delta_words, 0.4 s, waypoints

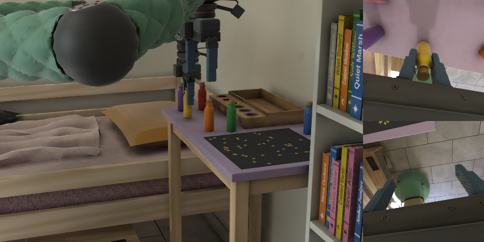R 41 233 1231, 0 100 0, 35 0 -94, 110. L 18 408 1676, 0 100 0, 29 0 -96, 27. Base. Camera 1249, 0 27 96, 100 1 0

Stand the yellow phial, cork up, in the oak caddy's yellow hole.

R left 1 up 1 tipaway 0 L right 27 up 54 away 12 close 10 B500500500
